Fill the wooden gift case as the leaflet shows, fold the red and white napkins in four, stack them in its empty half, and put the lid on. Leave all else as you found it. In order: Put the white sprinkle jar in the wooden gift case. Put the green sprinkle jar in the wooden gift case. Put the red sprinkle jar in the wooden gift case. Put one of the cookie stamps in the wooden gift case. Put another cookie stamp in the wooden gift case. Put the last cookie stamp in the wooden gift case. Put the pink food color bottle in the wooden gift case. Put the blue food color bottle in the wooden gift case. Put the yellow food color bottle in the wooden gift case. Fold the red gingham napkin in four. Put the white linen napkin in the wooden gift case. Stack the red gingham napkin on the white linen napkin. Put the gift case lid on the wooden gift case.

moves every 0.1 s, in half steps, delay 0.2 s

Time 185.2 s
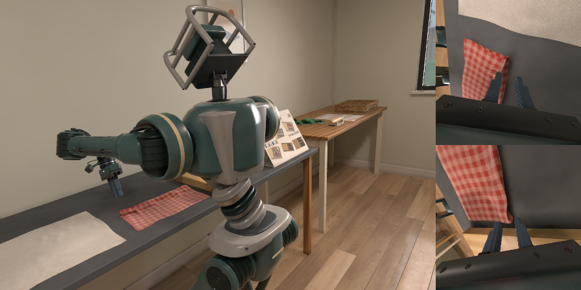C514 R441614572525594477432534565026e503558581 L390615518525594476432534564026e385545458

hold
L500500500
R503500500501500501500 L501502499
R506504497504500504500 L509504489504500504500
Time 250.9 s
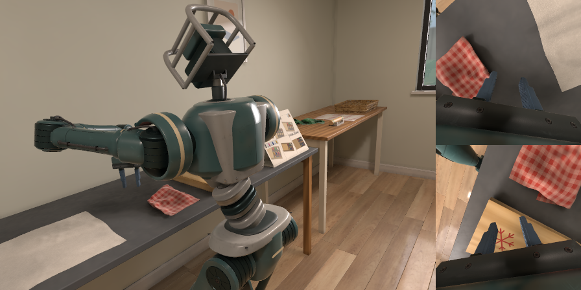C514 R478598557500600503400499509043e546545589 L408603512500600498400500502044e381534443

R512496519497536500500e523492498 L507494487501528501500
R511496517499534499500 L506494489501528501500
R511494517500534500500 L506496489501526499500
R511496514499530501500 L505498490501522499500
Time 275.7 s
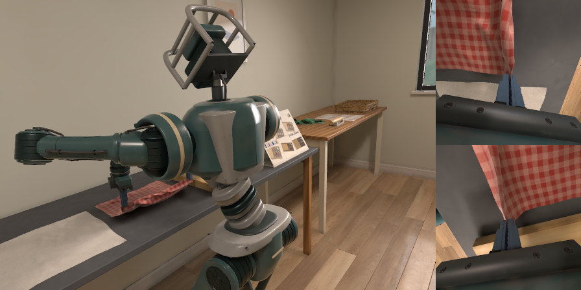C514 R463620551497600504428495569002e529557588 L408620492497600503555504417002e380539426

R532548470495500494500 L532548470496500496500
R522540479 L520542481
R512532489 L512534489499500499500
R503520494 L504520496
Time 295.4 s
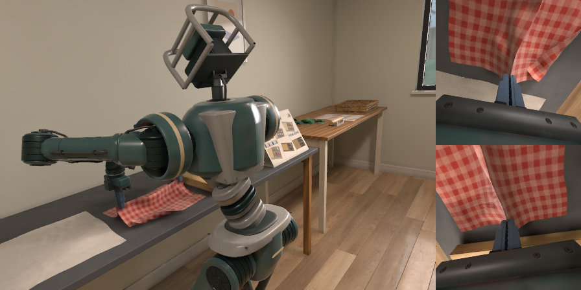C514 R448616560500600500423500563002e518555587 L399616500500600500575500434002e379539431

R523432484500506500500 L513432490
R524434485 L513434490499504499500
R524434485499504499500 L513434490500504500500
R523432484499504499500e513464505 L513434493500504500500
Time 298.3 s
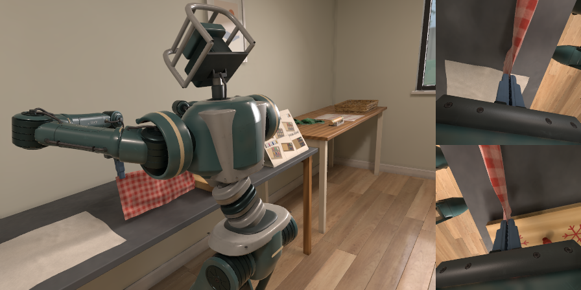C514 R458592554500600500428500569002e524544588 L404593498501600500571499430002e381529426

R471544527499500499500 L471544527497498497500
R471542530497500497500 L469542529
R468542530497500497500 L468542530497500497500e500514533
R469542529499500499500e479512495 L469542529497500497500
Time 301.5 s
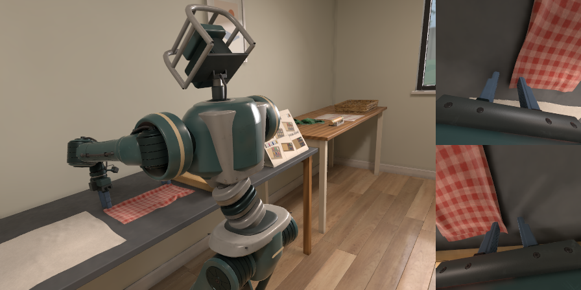C514 R426631585510599490428515568036e491562573 L372631528510599490572486432037e389554465

hold
R500478500504496504505 L500474503503504503505
R502454496508490509508 L503452506507510507508
R506448486508480509500 L511448509510518507500
R509462475505472506500 L517464512507526504500
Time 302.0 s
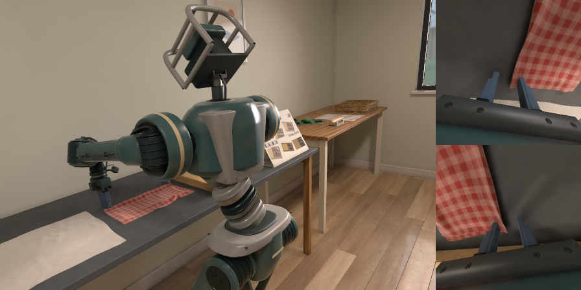C514 R426628585509599492427512567043e495559576 L372628529509599492570488430043e388551463

R512480469503468506500 L515478513504532502500
R512490466501466504500 L517488512503534500500
R512496466501466501500 L517494512503536500500
R512496466500466500500 L517496512503534500500
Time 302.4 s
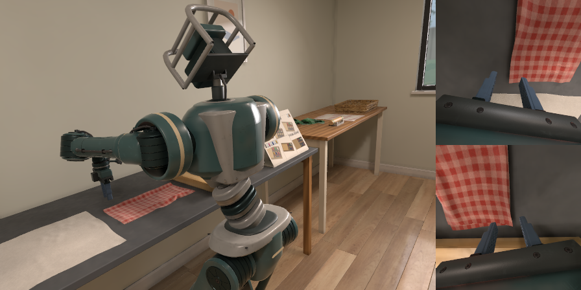C514 R428621579504600497414505551044e500556580 L375621531504600495555493417045e387547462

R514498468500466500500 L518498513501534499500
R514498465501466501500 L521496513501534499500
R514498465501466501500 L519498512501534499500
R512498466501468501500 L519498512503532500500
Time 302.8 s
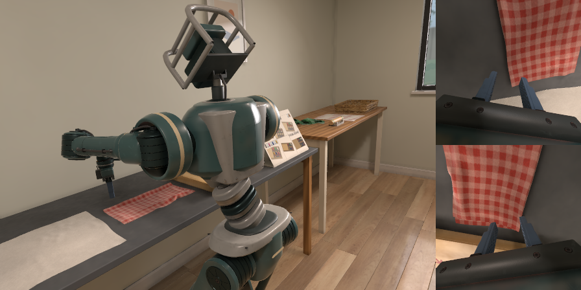C514 R430620572504600499404504528044e502556581 L379620534504600495533495406045e388547464

R512498466501468501500 L518498513503532500500
R514498465501466501500 L518498513501534499500
R514498465500466500500 L518498513501534499500
R512498464500466500500 L521498513503534497500
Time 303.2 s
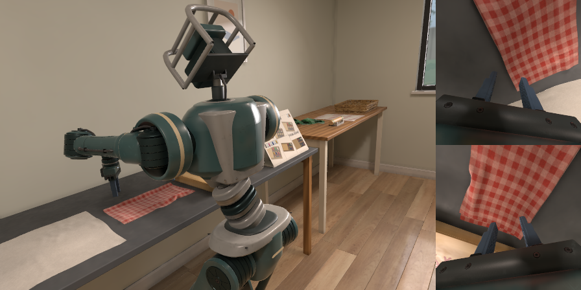C514 R433620565502600502400502504044e504555582 L383620536503600496509496400045e389547465

R512498464501466501500 L521498513504534499500
R514498465501466501500 L519498512503534500500
R512498466501466501500 L518498513501534499500
R511498465500466503500 L518498513501534499500
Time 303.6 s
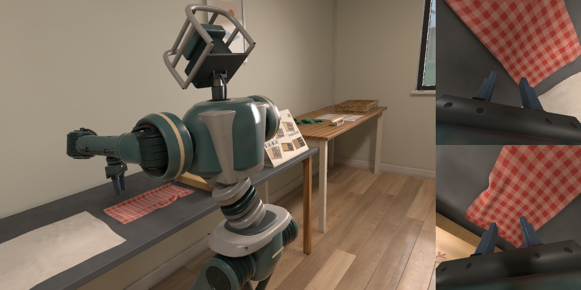C514 R436619557501600503402501479044e505555582 L387619539503600498484498401045e390547467

R507498466500466503500 L519500512501532499500
R502500465501466501500 L522502515503532500500
R489506453500466500500 L532506522503534500500
R475512441500468500500 L544512530500534500500
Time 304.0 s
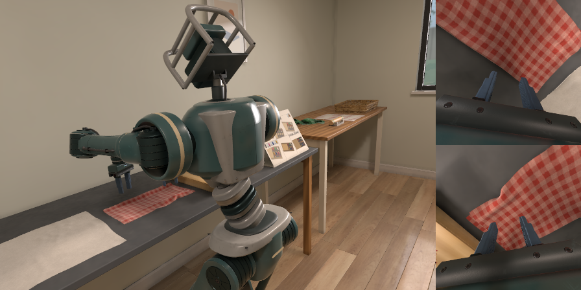C514 R438619550498600504411500455044e504555582 L391619542503600498460499408045e391547469

R462518439500470500500 L550516533500532500500
R456518442500470500500 L550518533500528500500
R462516454500476500500 L540514525500522500500
R471512464500484500500 L529512519500516500500
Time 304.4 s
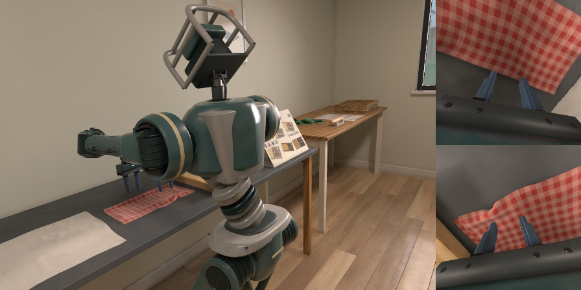C514 R432622539498600503424500435044e494557576 L400622548502600498439500421045e396550476

R485506481500492500500 L515506510500510500500
L506502503
R500500500
hold
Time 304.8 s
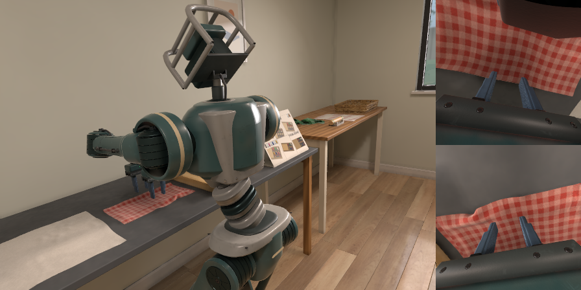C514 R427624532498600503431501428044e489558573 L405624551502600497431499427045e399551479

hold
R500504500 L500506500
R500510500500498500500 L500512497500498500500
R500516497500496500500 L500516497
R500518497499496501503 L500518497500496500500
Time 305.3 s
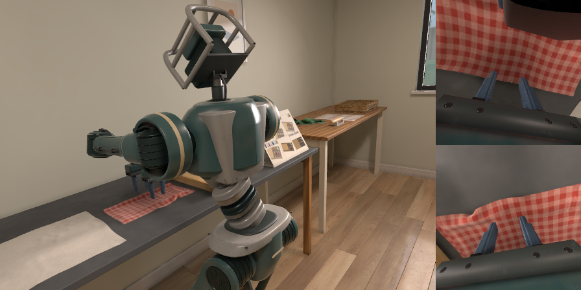C514 R427625532498600503431501427044e489558573 L406625551502600497431500427045e399552479

R501518499 L500520497
R501520499500498500500 L502522496501496499500
R500520497500498500500 L502522496
R500520497500496500500 L499520496500498500500
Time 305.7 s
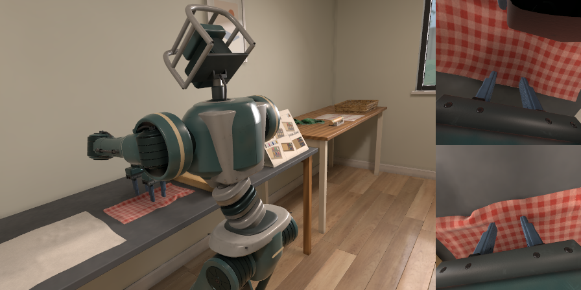C514 R427628532497600502433500426047e489560572 L406628550502600497433500426045e399554479

R500518500 L499518499
R500516500 L500518500
R500514500 L500516500
R500510500500500500497 L500510500
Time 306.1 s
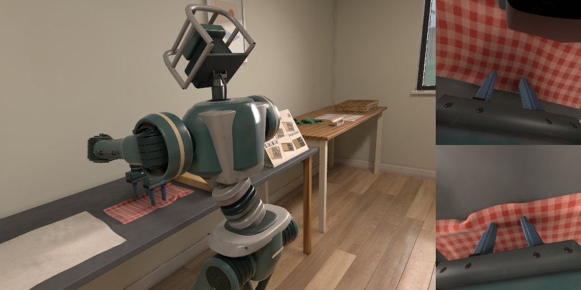C514 R427632532497600503434500425047e489562572 L406633550503600498434500425045e399556479

R500506500
hold
hold
hold
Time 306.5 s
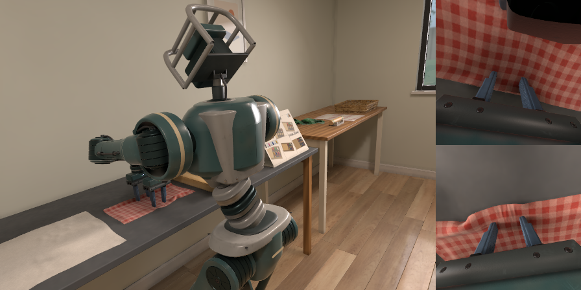C514 R427633532497600503434500425044e489563571 L406634550502600498434500425044e399556479

hold
hold
R500504500500500500497 L500506500500500500497
hold
L501506499499500499497
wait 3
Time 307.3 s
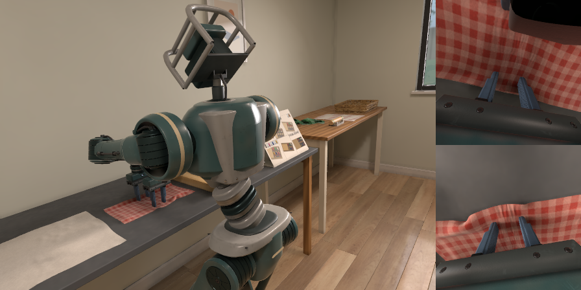C514 R427633532497600503434500425041e489563571 L406634550503600498434500425039e399556479

R500504500500500500495 L500506500500500500497
hold
hold
hold
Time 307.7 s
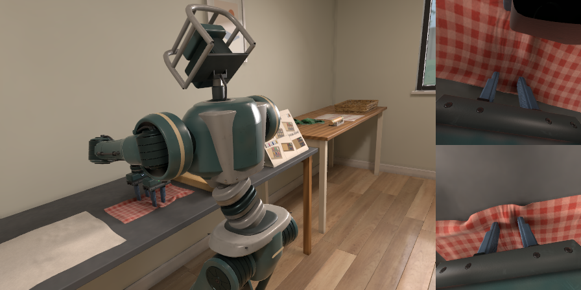C514 R427633531497600503434500425036e489563571 L406634550502600498434500425036e399556479

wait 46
R500504500499500499494 L500506497499500499495
hold
L500506500499500499495
L500506500
R501504501500502500495 L500506500500500500494
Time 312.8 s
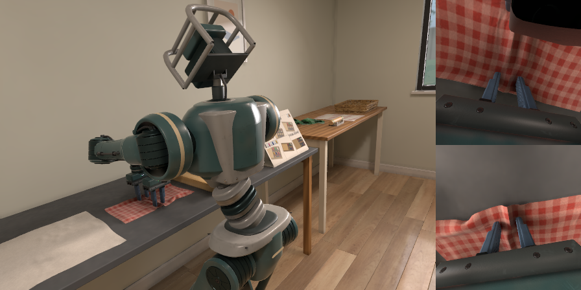C514 R427633531497600502434500425030e489563571 L406634550503600498434500425031e399556479

hold
R501504501500500500500
hold
R500504500500500500495 L499506499499500499495
hold
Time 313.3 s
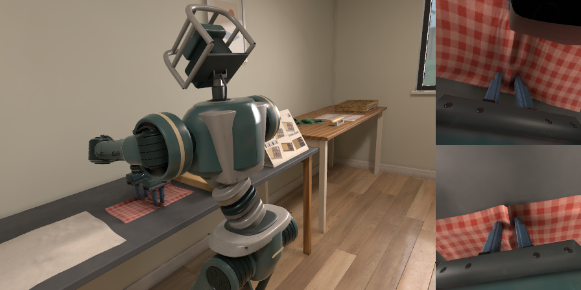C514 R427633531497600502434500425026e489563571 L406634550503600498434500425025e399556479

L501506499
hold
R500504500500500500494 L500506500500500500494
hold
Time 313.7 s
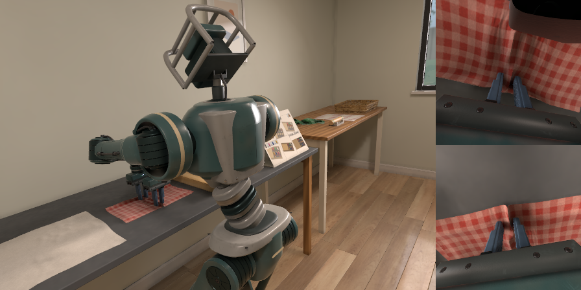C514 R427633531497600502434500425021e489563571 L406634550503600498434500425021e399556479

hold
hold
R501504501500500500495 L500506497500500500495
hold
hold
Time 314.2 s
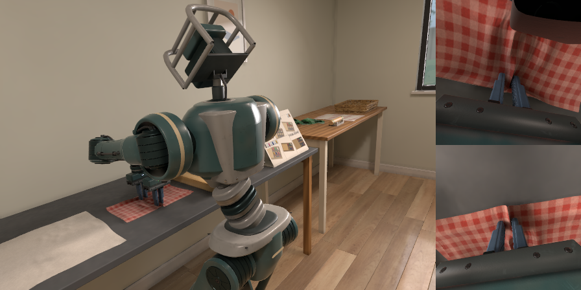C514 R427633531497600502434500425011e489563571 L406634550503600498434500425011e399556479

L500506500
R500504500500500500497 L500506500499500499497
hold
hold
